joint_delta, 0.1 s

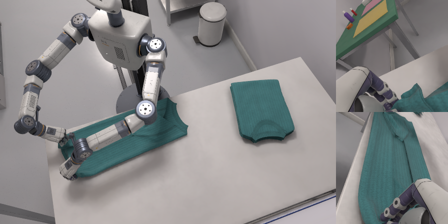R joints 77 19 -68 54 105 -89 -80, 619 -74 59, 2 -1 -100, -40 92 -1, 0, tips 14 38 125, 25 48 125, 4 51 125, -13 47 122, -28 49 109. L joints 83 20 -86 59 78 -47 9, 749 69 58, 5 -4 -100, -85 52 -7, 1, tips 14 -38 125, 20 -54 126, 4 -53 126, -13 -47 122, -28 -49 109. Torso joints 597. Base. Camera 843 683 1333, -41 -22 -89, -42 91 -4

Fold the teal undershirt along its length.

R509505502523495497522500t504524490i494489495m500493497r500500500l500500500 L506518508527497501511499t504475490i499513495m500508496r500500500l500499500 B500500500
